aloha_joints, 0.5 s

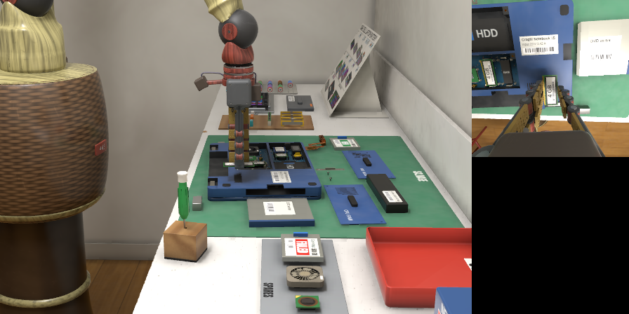R joints 11 25 37 87 1 31 -28, 583 -108 84, 0 1 -100, 26 -96 -1, 29. Torso joints 299. Base. Camera 939 -1522 511, -24 93 -28, 97 25 -1
[0.200, 0.442, 0.643, 1.523, 0.024, 0.535, -0.486, 0.22, 0.299, 0.000, 0.000, 0.000]

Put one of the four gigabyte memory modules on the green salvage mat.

[0.371, 0.529, 0.630, 1.440, 0.007, 0.542, -0.641, 0.15, 0.299, 0.000, 0.000, 0.000]
